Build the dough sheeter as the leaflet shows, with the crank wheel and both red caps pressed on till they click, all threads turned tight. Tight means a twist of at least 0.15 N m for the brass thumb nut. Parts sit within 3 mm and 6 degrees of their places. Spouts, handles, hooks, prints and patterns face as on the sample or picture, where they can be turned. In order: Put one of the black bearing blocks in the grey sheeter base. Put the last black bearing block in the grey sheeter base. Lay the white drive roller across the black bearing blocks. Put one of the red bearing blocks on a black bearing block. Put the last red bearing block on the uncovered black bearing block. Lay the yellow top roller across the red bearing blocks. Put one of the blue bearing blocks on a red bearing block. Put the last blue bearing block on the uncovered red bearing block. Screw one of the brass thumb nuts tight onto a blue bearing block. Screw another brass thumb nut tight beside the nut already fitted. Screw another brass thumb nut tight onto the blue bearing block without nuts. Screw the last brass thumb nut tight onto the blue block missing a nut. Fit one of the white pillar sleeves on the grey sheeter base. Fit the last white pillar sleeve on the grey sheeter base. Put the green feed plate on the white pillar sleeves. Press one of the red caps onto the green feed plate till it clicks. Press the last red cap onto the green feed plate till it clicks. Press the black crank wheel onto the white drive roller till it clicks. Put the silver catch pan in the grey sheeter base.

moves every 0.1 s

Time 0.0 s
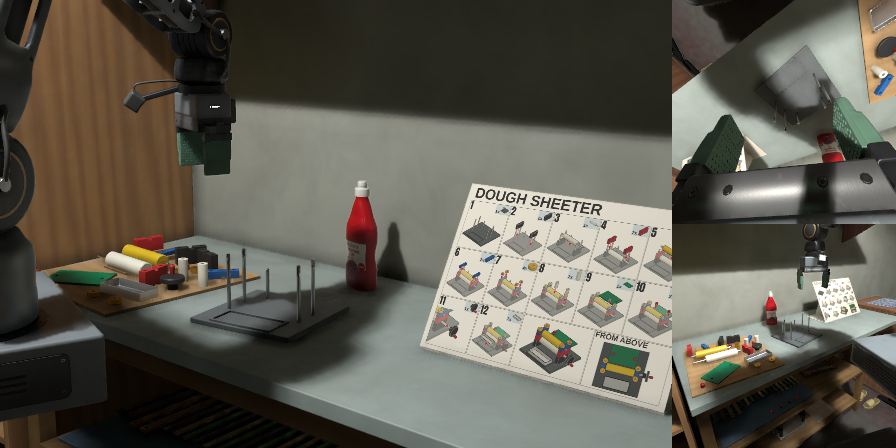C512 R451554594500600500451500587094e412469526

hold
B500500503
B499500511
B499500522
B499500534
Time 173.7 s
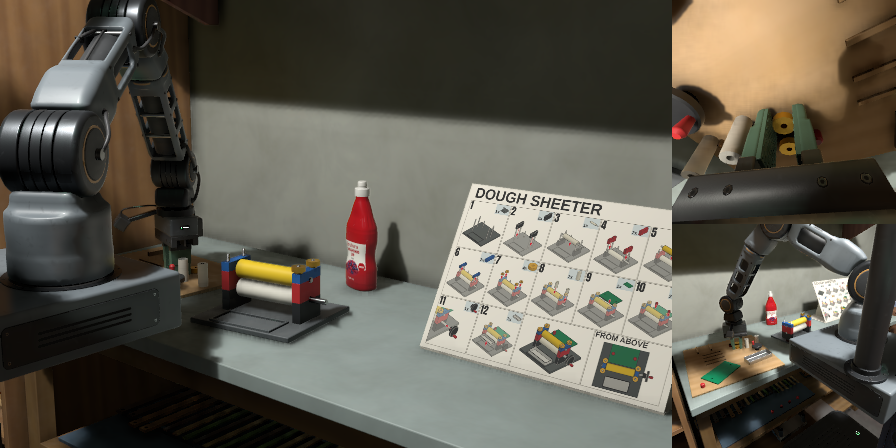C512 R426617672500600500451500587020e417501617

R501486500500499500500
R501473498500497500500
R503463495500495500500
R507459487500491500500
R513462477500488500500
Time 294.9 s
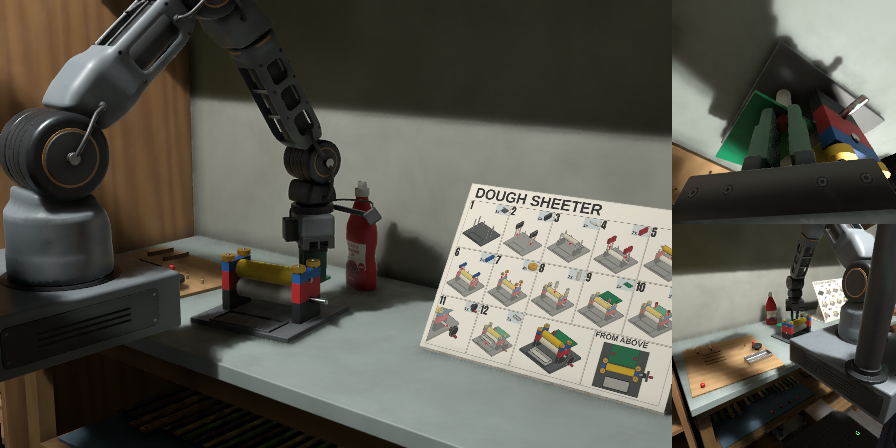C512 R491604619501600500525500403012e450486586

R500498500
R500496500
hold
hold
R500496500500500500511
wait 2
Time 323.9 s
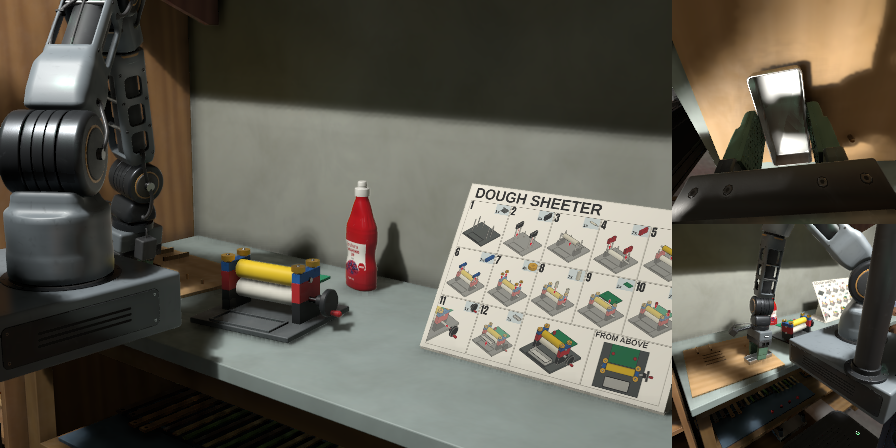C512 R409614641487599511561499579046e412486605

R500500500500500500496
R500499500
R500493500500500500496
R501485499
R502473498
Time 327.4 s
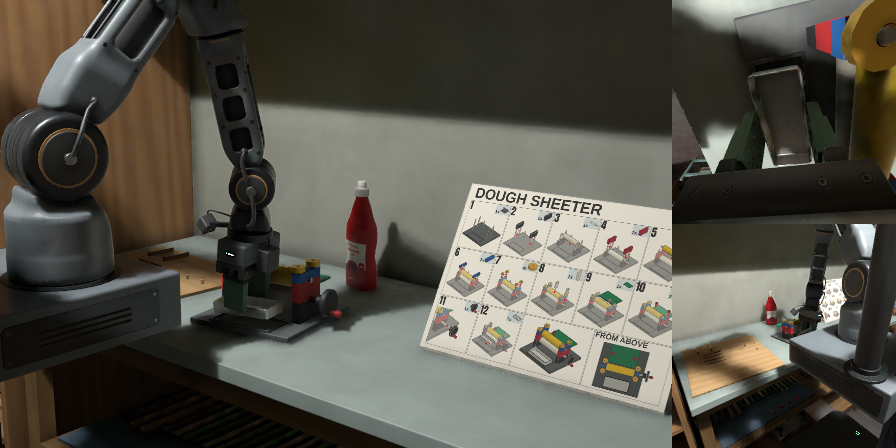C512 R465609599492599512551494586045e446478577

R502508503
R501507501
R500506500
R498503501
R497501502501500501500
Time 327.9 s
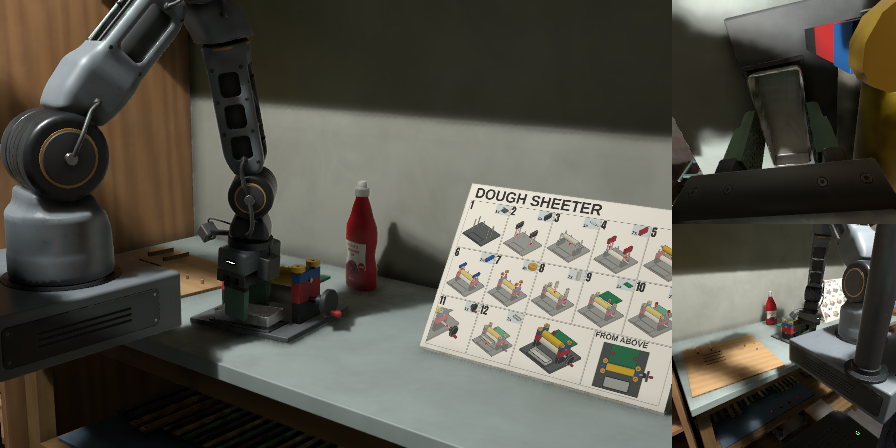C512 R465612600493599512551494586045e448481579

R498501501501500502500
R500502500502500503500
R501502500502500503500
R501501499
hold
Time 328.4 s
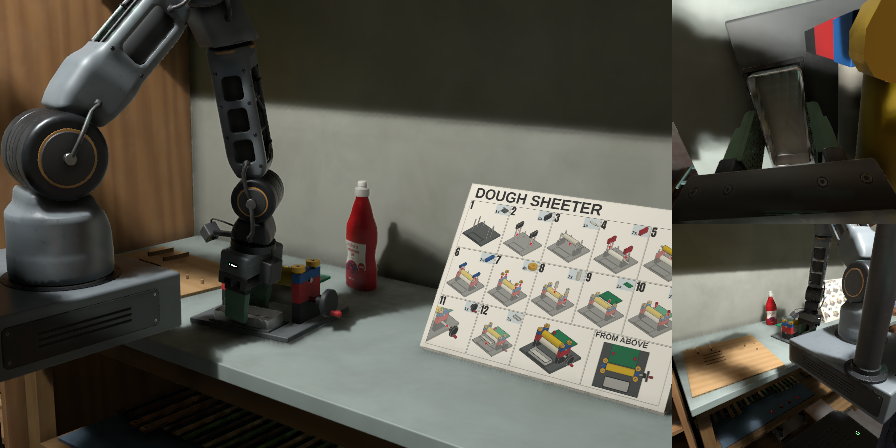C512 R465613600489598514551494586045e450482579

hold
hold
R500500500500500500511
hold
hold
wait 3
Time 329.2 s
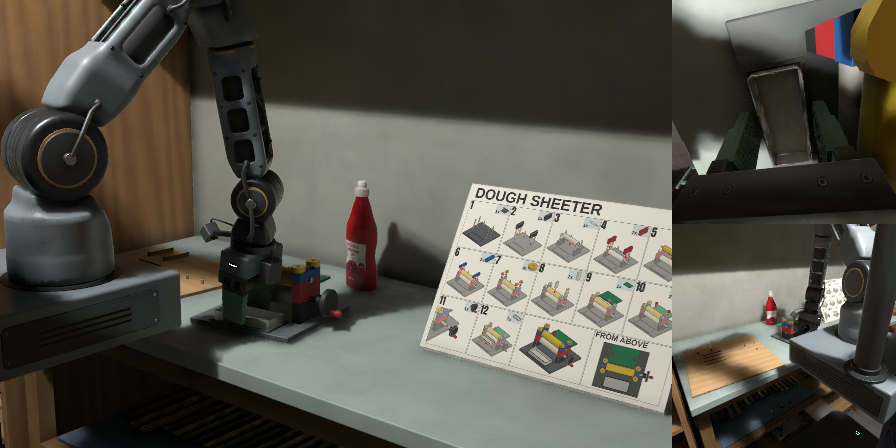C512 R465613600489598514551494586056e450482579

R500497500
R500491500
R499480499
R498467497
R497458495
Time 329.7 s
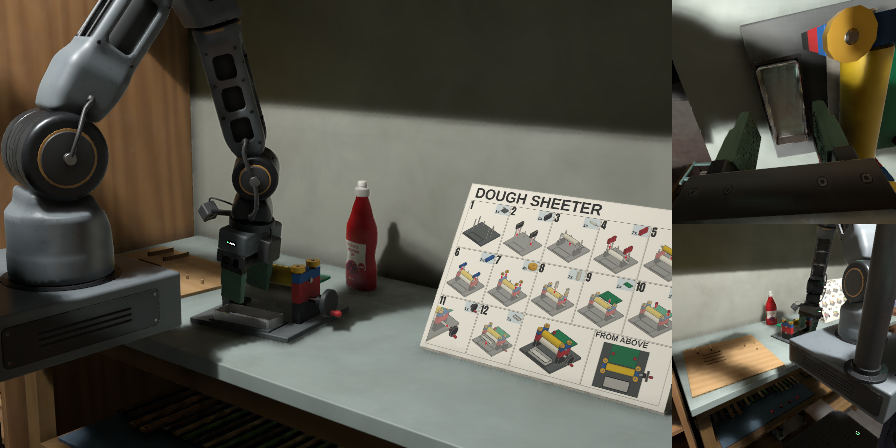C512 R465602599489598514551493586056e443476574

R495454492
R495455491
R495460491
R496470493
R497481496
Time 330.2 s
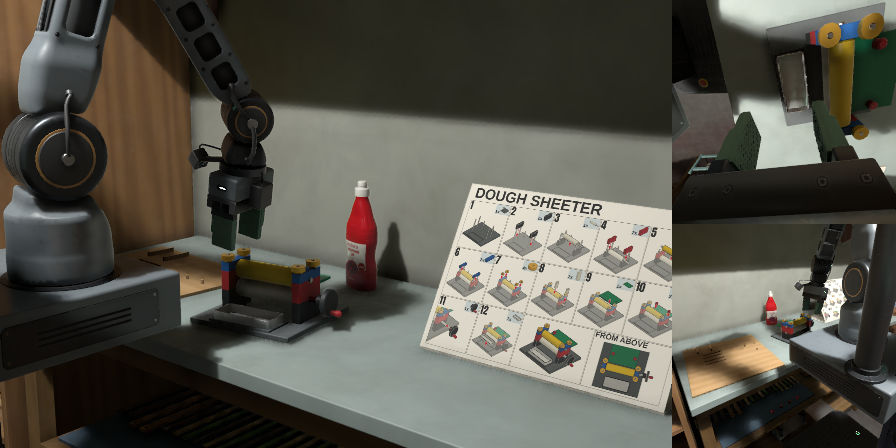C512 R462581595489598514551493586056e424465561

R499490498
R500496499
hold
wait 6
R500499500
hold
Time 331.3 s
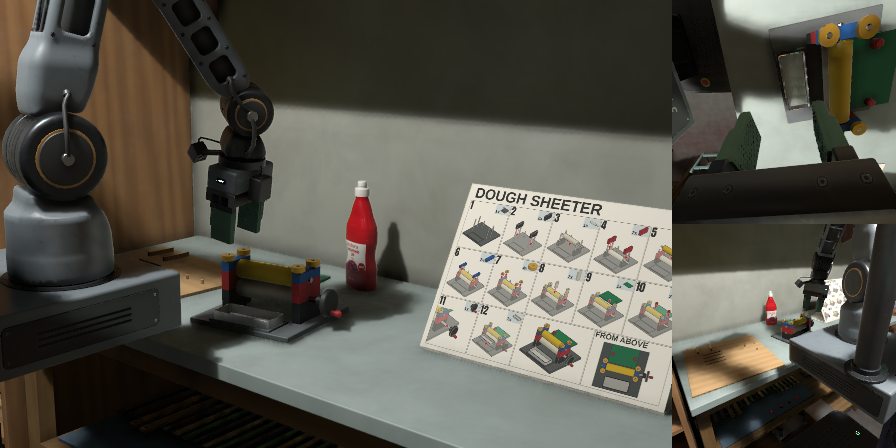C512 R462579594489598514551494586056e421465559

hold
hold
hold
hold
hold
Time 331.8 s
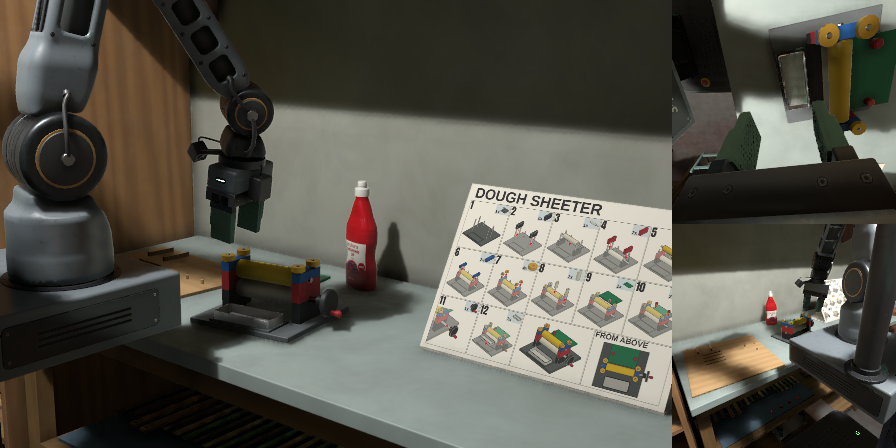C512 R462579594489598514551494586056e421465559

done
